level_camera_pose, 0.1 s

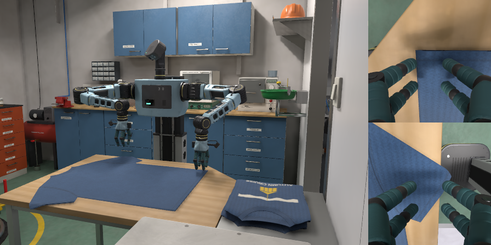R -355 402 1748, 0 100 0, 32 0 95, 33, tips 19 -25 131, 19 25 131, -19 25 131, -19 -25 131. L 87 462 1499, 0 100 0, -31 0 -95, 33, tips 19 25 131, 19 -25 131, -19 -25 131, -19 25 131. Base. Camera 493, 0 16 99, 100 0 0
R411600687500600500532500595033t500500500i500500500m500500500r500500500 L522616625500600500469500405033t500500500i500500500m500500500r500500500 B500500500

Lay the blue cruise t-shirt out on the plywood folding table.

R411602687500600500532500595034i500501500m500501500r500499500 L522616625500600500469500405034
